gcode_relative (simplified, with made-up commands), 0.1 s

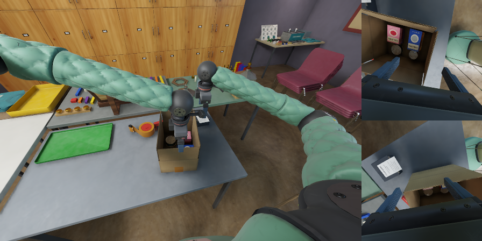R 662 -321 291, 0 -1 -100, -96 27 0, 110. L 513 -148 281, 11 -4 -99, -96 27 -12, 110. Base. Camera 143 -31 751, 69 -22 -68, -31 -95 0

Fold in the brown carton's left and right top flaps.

T1 G91 G1 X14.5 Y18.9 Z-2.2
T2 G91 G1 X-17.8 Y8.9 Z-2.7 A-0.3 B-0.7 C0.0 S109.7
